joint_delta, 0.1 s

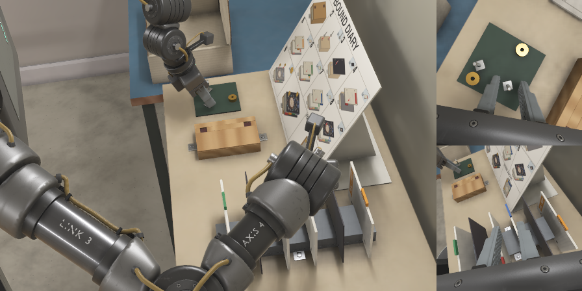R joints 54 46 -46 96 -68 1 -124, 577 -218 207, 25 67 -70, 94 -35 0, 25. L joints 71 38 -105 106 -58 -43 -23, 510 257 29, 38 4 -92, 12 -99 0, 30. Torso joints 834. Base. Camera 279 -1019 1100, 14 71 -69, 96 -27 -9

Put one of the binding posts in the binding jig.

L499500500501500499501470 B500500500
